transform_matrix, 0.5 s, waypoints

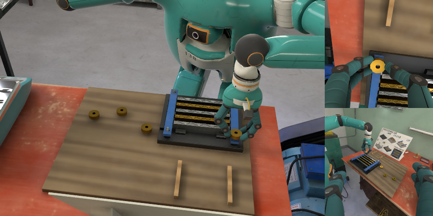R 247 -266 317, 63 71 -32, 78 -58 23, 126, tips 0 -75 146, 12 74 147, -12 74 147. L 492 190 66, 0 0 -100, 33 -94 0, 20, tips 0 19 145, 12 -18 146, -12 -18 146. Base. Camera 1238 272 725, -73 -27 -63, -38 93 3
right matrix: 0.025 0.778 0.628 0.247 0.398 -0.584 0.708 -0.266 0.917 0.232 -0.324 0.317; gripper: 0.126; thumb: 0.000 -0.075 0.146; index: 0.012 0.074 0.147; middle: -0.012 0.074 0.147
left matrix: 0.943 0.333 -0.003 0.492 0.333 -0.943 0.002 0.190 -0.002 -0.003 -1.000 0.066; gripper: 0.020; thumb: 0.000 0.019 0.145; index: 0.012 -0.018 0.146; middle: -0.012 -0.018 0.146
base: 0.000 0.000 0.000

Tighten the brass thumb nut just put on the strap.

right matrix: 0.024 0.778 0.628 0.247 0.398 -0.584 0.708 -0.266 0.917 0.233 -0.324 0.317
left matrix: 0.722 -0.692 -0.004 0.489 -0.692 -0.722 -0.001 0.190 -0.003 0.003 -1.000 0.065; gripper: 0.005; thumb: 0.000 0.011 0.142; index: 0.012 -0.012 0.145; middle: -0.012 -0.011 0.144
